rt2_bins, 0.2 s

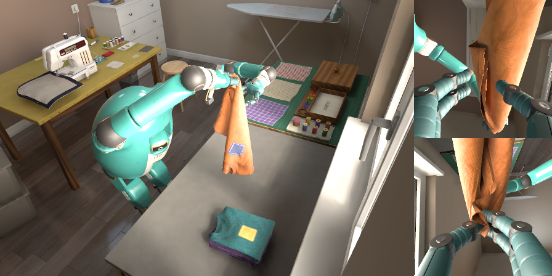R 518 13 569, 8 90 -43, -100 10 1, 0, tips 0 -5 146, 12 4 148, -12 5 147. L 487 142 394, -15 -98 -13, 99 -15 1, 35, tips 0 27 146, 12 -26 147, -12 -26 147. Base. Camera 936 -832 1066, -42 66 -62, 86 50 -5

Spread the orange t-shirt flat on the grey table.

0 128 128 128 128 128 128 255 128 128 128 128 128 128 128 128 128 132 120 134 126 128 112 184 128 128 128 128 128 128 128 128 128 128 128 128
